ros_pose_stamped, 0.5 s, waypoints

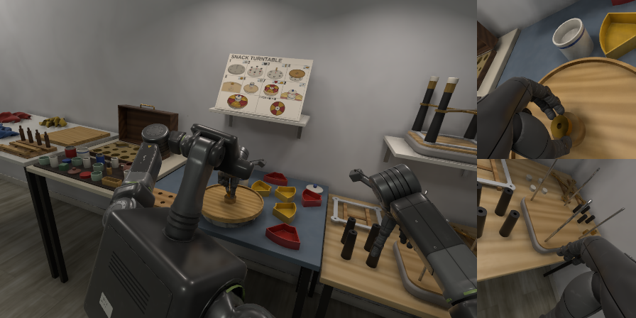R 519 -329 195, 0 0 -100, 92 -39 0, 96, tips 15 -12 123, 21 106 124, 4 106 125, -13 107 122, -28 104 102. L 542 244 89, 0 1 -100, -56 -83 -1, 31, tips 15 -23 124, 24 -69 125, 6 -70 125, -10 -40 66, -22 -39 59. Base. Camera -129 -358 594, 71 61 -37, 67 -74 8
right_pose: {position: {x: 0.5189, y: -0.3286, z: 0.1947}, orientation: {x: 0.834, y: 0.551, z: 0.002, w: 0.001}}
right_gripper: {position: 0.0960}
right_thumb: {thumb_x: 0.0150, thumb_y: -0.0120, thumb_z: 0.1231}
right_index: {index_x: 0.0211, index_y: 0.1056, index_z: 0.1242}
right_middle: {middle_x: 0.0040, middle_y: 0.1063, middle_z: 0.1253}
right_ring: {ring_x: -0.0125, ring_y: 0.1067, ring_z: 0.1216}
right_little: {little_x: -0.0281, little_y: 0.1044, little_z: 0.1022}
left_pose: {position: {x: 0.5422, y: 0.2436, z: 0.0894}, orientation: {x: -0.956, y: 0.293, z: 0.000, w: 0.004}}
left_gripper: {position: 0.0313}
left_thumb: {thumb_x: 0.0154, thumb_y: -0.0231, thumb_z: 0.1241}
left_index: {index_x: 0.0235, index_y: -0.0692, index_z: 0.1252}
left_middle: {middle_x: 0.0060, middle_y: -0.0697, middle_z: 0.1250}
left_ring: {ring_x: -0.0097, ring_y: -0.0402, ring_z: 0.0658}
left_little: {little_x: -0.0217, little_y: -0.0390, little_z: 0.0595}
base: {forward: 0.0000, left: 0.0000, turn_left: 0.000}

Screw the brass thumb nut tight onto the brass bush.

right_pose: {position: {x: 0.5192, y: -0.3289, z: 0.1944}, orientation: {x: 0.834, y: 0.551, z: 0.002, w: 0.001}}
right_thumb: {thumb_x: 0.0149, thumb_y: -0.0120, thumb_z: 0.1231}
left_pose: {position: {x: 0.5423, y: 0.2432, z: 0.0886}, orientation: {x: -0.949, y: 0.314, z: 0.001, w: 0.004}}
left_gripper: {position: 0.0263}
left_thumb: {thumb_x: 0.0153, thumb_y: -0.0231, thumb_z: 0.1242}
left_index: {index_x: 0.0236, index_y: -0.0673, index_z: 0.1253}
left_middle: {middle_x: 0.0060, middle_y: -0.0627, middle_z: 0.1250}
left_ring: {ring_x: -0.0097, ring_y: -0.0402, ring_z: 0.0654}
left_little: {little_x: -0.0216, little_y: -0.0389, little_z: 0.0595}
base: {forward: 0.0000, left: 0.0001, turn_left: 0.000}
